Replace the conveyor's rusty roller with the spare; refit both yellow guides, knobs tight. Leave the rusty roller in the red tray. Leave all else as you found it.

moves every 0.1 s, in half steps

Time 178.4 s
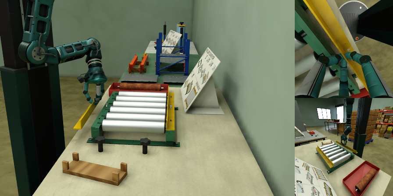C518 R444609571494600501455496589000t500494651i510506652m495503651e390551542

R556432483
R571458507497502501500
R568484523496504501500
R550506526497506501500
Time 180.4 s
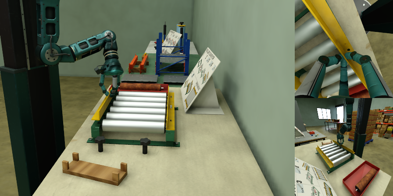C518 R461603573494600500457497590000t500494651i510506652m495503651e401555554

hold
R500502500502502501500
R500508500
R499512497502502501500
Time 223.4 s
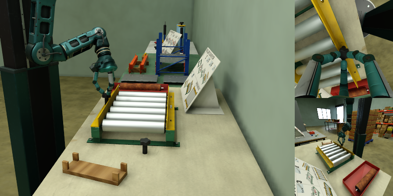C518 R456599574500600501448499585020t500481653i515509652m484509652e395553548

R501492498497474501500i503502502m498501502
R501494498498424499500
R496498499500396500500i500500499m500500499
R496498499501390498500
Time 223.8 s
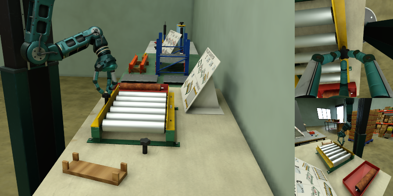C518 R455598574499600500417499555023t500481653i518510653m483510653e390552544

R500498500501396498500
R502500501501404498500
R502504501503424499500
R502512501503460499500
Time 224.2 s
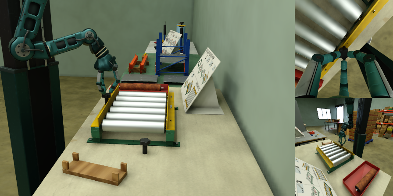C518 R455599574499600499401499490022t500481653i517510652m483510652e378548545

R500518500501500498500
R499514497500542500500
R501514498499574502500
R503514499499594502500
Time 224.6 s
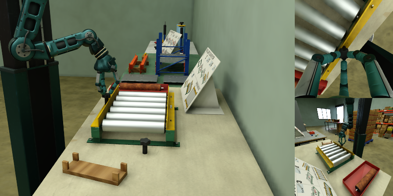C518 R455599574500600500401499512021t500481653i516509651m484509651e382549543

R501512498498606499500i501500502m499501502
R501512498498612499500
R501512498497612501500
R500504500497582501500i502501502
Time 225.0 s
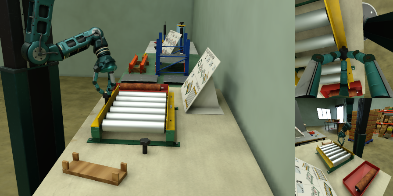C518 R456599574500600501438499578021t500481653i515509651m484509652e393553547

R500494500m499501502
R501492498497478501500i503502502m498501502
R501494498498426499500i501501501
R498498499500398500500i500500499m501500500
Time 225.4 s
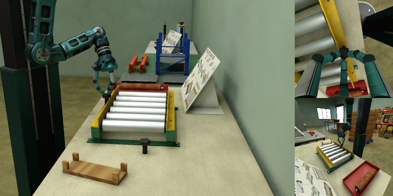C518 R456599574499600500430499572024t500481653i518510654m482510654e393553546

R498498499501392498500m501499499
R498498499501398498500
R500500500501404498500
R502504501503420499500
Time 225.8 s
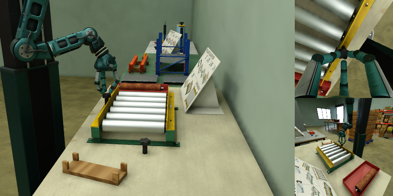C518 R455598573499600499400499505022t500481653i517510652m483510653e381549543

R504512501503454499500
R500518500501496498500
R499516497500540500500
R499514497499572502500i499500501
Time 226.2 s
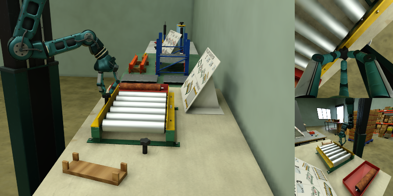C518 R455599574500600500400500496021t500481653i516510651m484509651e379548544

R501514496499592502500
R501514496498604499500m498501502
R501512498498612499500
R501512498497614501500i502501502m498501502
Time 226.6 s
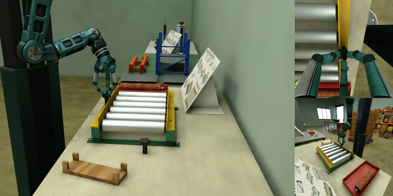C518 R455599574500600501422499563020t500481653i515509651m484509652e390552544

R501512498497586501500
R501512498496542501500m497501502
Ri503502502
hold
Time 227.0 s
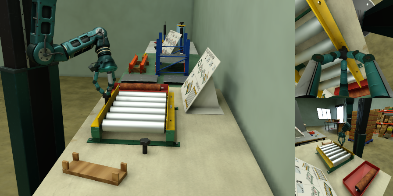C518 R456599574500600500451500587020t500481653i515509652m484509652e396554549

Rm497502502
R501506498i504502503
R499496497m496502503
R501492498499474502500
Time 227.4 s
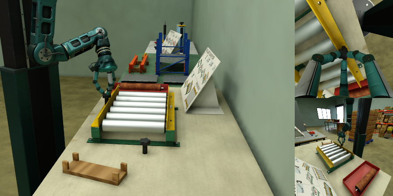C518 R456599574500600500451500587022t500481653i516509653m483510653e396554549

R500494500500430500500
R498496499501400498500i499500499m501499499
R496498499501390498500i498499498m502499498
R499500497501394498500m502499498
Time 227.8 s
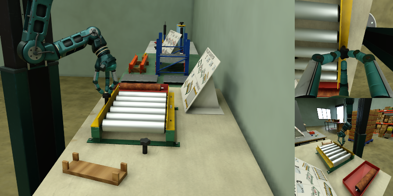C518 R455598574499600500409499541024t500481653i518510653m482510653e387551543

R500500500501404498500
R502502501501418498500
R504510501501452498500
R502518501503492499500
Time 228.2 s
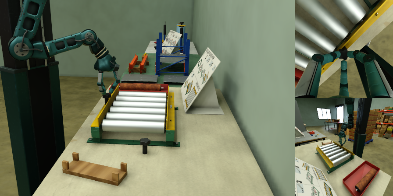C518 R456599574500600499401499485022t500481653i517510652m483510652e378548546

R498514499502536501500
R498514499500568500500
R501512498500590500500
R501512498500604500500m499501502
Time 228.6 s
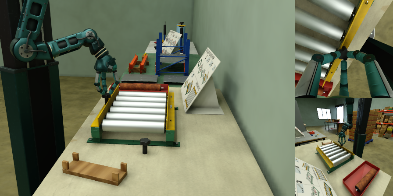C518 R455600574500600500403500526021t500481653i516509651m484509651e384549542

R500512500497612501500i501501502
R500512500497614501500
R501506498497590501500i502501502
R500496500497546501500m498501502
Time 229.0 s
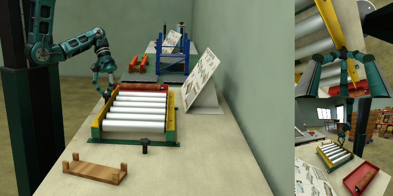C518 R456599574500600501446499584020t500480653i515509652m484509652e395553548

R500492500497492501500i503502502
R500494500498436499500
R499496497500402500500i500500499m500500499
R499498497500390500500
